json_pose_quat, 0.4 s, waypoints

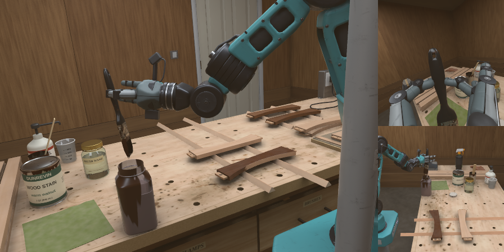R 362 446 347, 60 79 11, 80 -59 -14, 15, tips 0 -18 108, 19 74 118, 0 11 110, -19 65 122. Camera -331 564 456, 88 -39 -29, -43 -90 -9
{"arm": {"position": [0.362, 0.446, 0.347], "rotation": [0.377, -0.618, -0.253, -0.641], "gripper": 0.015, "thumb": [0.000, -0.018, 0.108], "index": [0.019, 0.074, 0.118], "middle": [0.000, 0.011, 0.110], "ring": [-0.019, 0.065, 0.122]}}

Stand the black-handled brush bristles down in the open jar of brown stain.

{"arm": {"position": [0.356, 0.437, 0.251], "rotation": [0.380, -0.612, -0.246, -0.648], "gripper": 0.000, "thumb": [0.000, -0.010, 0.104], "index": [0.019, 0.073, 0.118], "middle": [0.000, -0.003, 0.102], "ring": [-0.019, 0.064, 0.122]}}
